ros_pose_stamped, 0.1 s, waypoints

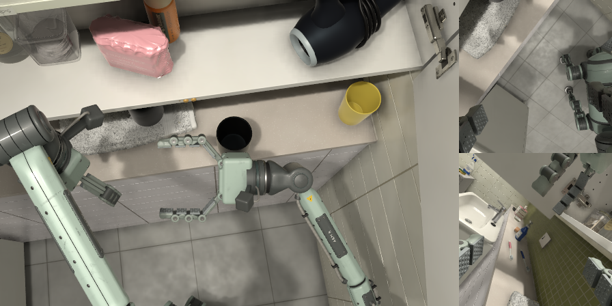R 463 297 251, -52 85 6, 76 43 48, 115. L 393 393 307, 0 0 -100, 0 -100 0, 116. Camera 376 117 1048, 23 12 -97, 49 -87 1
right_pose: {position: {x: 0.4625, y: 0.2967, z: 0.2512}, orientation: {x: -0.176, y: -0.662, z: -0.505, w: 0.525}}
right_gripper: {position: 0.1153}
left_pose: {position: {x: 0.3928, y: 0.3932, z: 0.3071}, orientation: {x: 1.000, y: 0.000, z: 0.000, w: 0.000}}
left_gripper: {position: 0.1160}

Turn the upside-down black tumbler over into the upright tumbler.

right_pose: {position: {x: 0.4717, y: 0.3140, z: 0.2287}, orientation: {x: -0.204, y: -0.635, z: -0.538, w: 0.515}}
right_gripper: {position: 0.1130}
left_pose: {position: {x: 0.3926, y: 0.3931, z: 0.3072}, orientation: {x: 1.000, y: 0.000, z: 0.000, w: 0.000}}
